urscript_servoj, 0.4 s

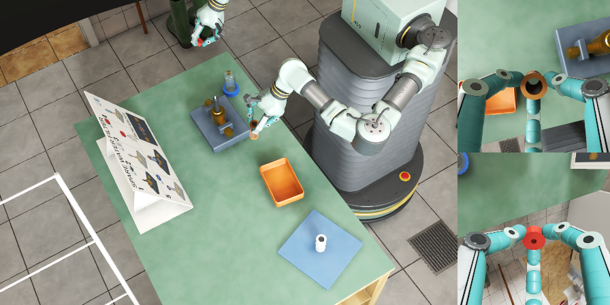R joints 115 57 -111 113 -132 87 -110, 557 -327 226, 49 -11 -87, 69 -57 46, 22, tips 0 -19 146, 17 10 146, -16 9 146. L joints 89 29 -81 110 -148 103 -26, 567 67 198, 48 -13 -87, 21 -94 26, 26, tips 0 22 146, 19 -11 145, -17 -10 144. Torso joints 343. Camera 1020 938 1603, -20 -50 -84, -87 49 -9
servoj([2.0125, 0.9876, -1.9454, 1.9763, -2.2961, 1.5243, -1.9225]) # right
rq_move(216) # right
set_thumb([0.000, -0.019, 0.146]) # right
set_index([0.017, 0.010, 0.146]) # right
set_middle([-0.016, 0.009, 0.146]) # right
servoj([1.5560, 0.4992, -1.4223, 1.9141, -2.5793, 1.7986, -0.4482]) # left
rq_move(209) # left
set_thumb([0.000, 0.022, 0.146]) # left
set_index([0.019, -0.011, 0.145]) # left
set_middle([-0.017, -0.010, 0.144]) # left
set_torso([0.343])

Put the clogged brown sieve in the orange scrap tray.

servoj([2.0120, 0.9871, -1.9452, 1.9750, -2.2954, 1.5243, -1.9224]) # right
rq_move(243) # right
set_thumb([0.000, -0.009, 0.142]) # right
set_index([0.007, 0.003, 0.141]) # right
set_middle([-0.008, 0.002, 0.142]) # right
servoj([1.4842, 0.7424, -1.4503, 2.0717, -2.6315, 1.7971, -0.3622]) # left
rq_move(236) # left
set_thumb([0.000, 0.013, 0.142]) # left
set_index([0.009, -0.001, 0.140]) # left
set_middle([-0.010, -0.006, 0.141]) # left
